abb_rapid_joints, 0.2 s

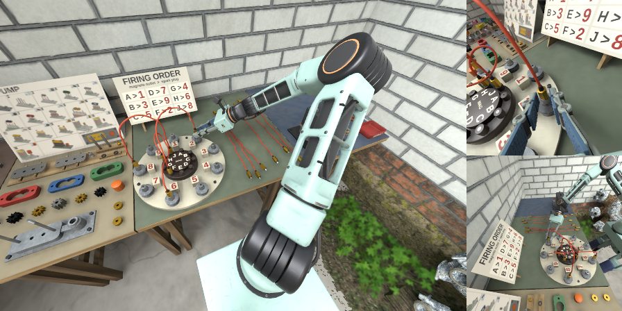R joints 57 48 47 107 41 35 -117, 590 28 75, 41 72 -56, 86 -50 -1, 24. Torso joints 308. Base. Camera -8 105 591, 60 -25 -76, -38 -92 0
MoveAbsJ [56.9,48.5,47.3,107.0,40.6,34.8,-116.9], vmax, fine, tool0;
g_MoveTo 24.1;
Set_torso [308.3];
Set_base [0.0,0.0,0.0];

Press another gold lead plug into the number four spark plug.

MoveAbsJ [57.7,47.4,47.4,107.8,40.7,34.9,-116.6], vmax, fine, tool0;
g_MoveTo 29.2;
Set_base [0.0,-0.1,0.0];
